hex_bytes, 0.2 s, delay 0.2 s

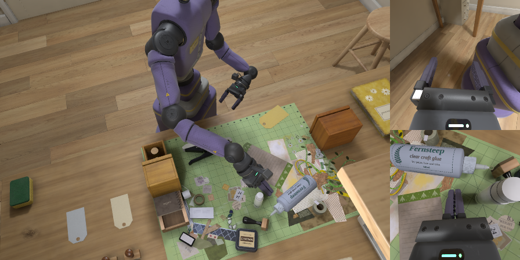R 164 997 374, 62 63 -48, -61 -1 -79, 2. L 62 1182 866, -63 30 -72, -69 22 69, 68. Camera 1771, -6 85 53, 100 7 0

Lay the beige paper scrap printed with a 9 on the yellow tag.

7EF62D6AB82D7EB7E6F538028057FE800800800000
